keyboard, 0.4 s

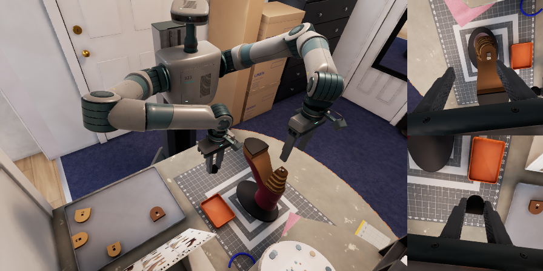R 70 701 540, 0 100 0, -83 0 -56, 33. L 330 556 505, 0 100 0, -83 0 -56, 81. Base. Camera 909, 3 70 72, 100 -4 0

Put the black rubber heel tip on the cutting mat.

R> a30 f89 w29 x10 L> a15 f29 s17
